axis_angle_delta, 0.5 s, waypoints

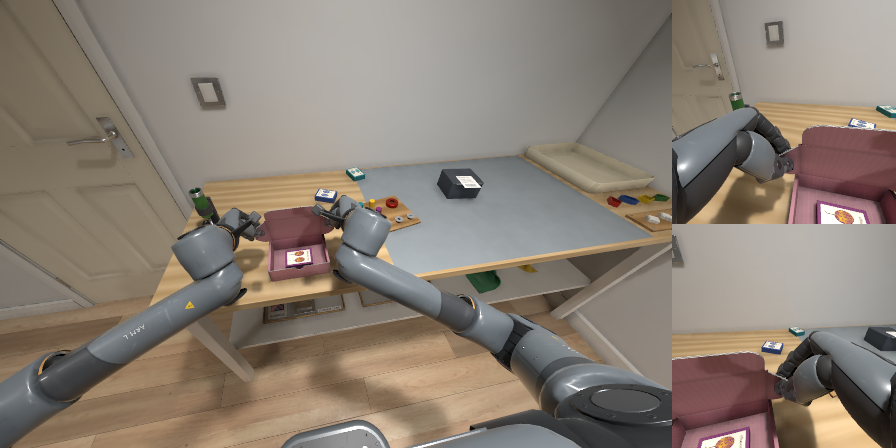R 578 -76 128, 42 43 -80, 85 -50 17, 0, tips 16 39 123, 24 52 125, 6 54 124, -13 48 121. L 579 113 123, 40 -43 -81, -85 -50 -16, 0, tips 16 -38 123, 24 -52 124, 6 -53 125, -13 -48 121. Base. Head -10 43. Camera 130 -14 536, 72 -13 -68, -17 -98 0

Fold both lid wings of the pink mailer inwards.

right position: -1.1 0.6 -0.9; rotation: 0.58 0.29 -0.76 23.9; thumb: 0.3 1.2 -0.5; index: 0.0 -0.5 -0.2; middle: 0.0 -0.5 -0.2; ring: 0.0 0.0 0.0
left position: -1.1 -0.7 -0.8; rotation: -0.65 0.38 0.66 25.5; thumb: 0.3 -1.3 -0.5; index: -0.1 0.6 -0.2; middle: 0.0 0.6 -0.2; ring: 0.0 0.0 0.0
base: 0.0 0.0 0.0
head: 0.0 -0.1
